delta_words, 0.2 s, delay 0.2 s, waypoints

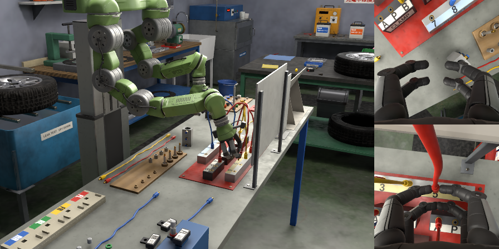R 203 655 1443, 39 91 -13, -32 0 -95, 9, tips 18 -13 131, 18 12 131, -18 6 129, -18 -4 130. L 70 582 1770, 8 99 -13, -87 0 -49, 27, tips 18 22 131, 18 -22 130, -18 -21 130, -18 22 131. Base. Camera 720, 0 34 94, 100 -1 0

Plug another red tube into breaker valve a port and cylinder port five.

R right 5 down 1 near 2 tipaway 0 close 9t500519488i498470473m500474478r500526477 L right 0t501501500i500500500m500499500r500499500 B500500500
